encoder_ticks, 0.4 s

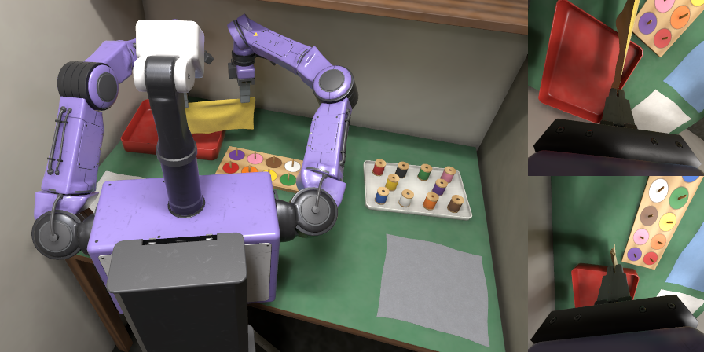R joints 123 23 63 70 87 109 90, 585 -143 992, 0 0 -100, -100 -8 0, 2. L joints 140 -10 24 64 19 -91 148, 571 43 992, 0 0 -100, -100 -8 0, 2. Torso joints 633. Base. Camera -454 -85 1699, 70 -8 -71, -10 -99 2
3442,2312,2770,2839,3037,3292,3068,2,3646,1938,2318,2772,2264,1007,3729,2,633,0,0,2048

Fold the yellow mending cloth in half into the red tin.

3443,2312,2770,2840,3037,3292,3068,5,3647,1938,2318,2772,2264,1007,3729,0,633,0,0,2048
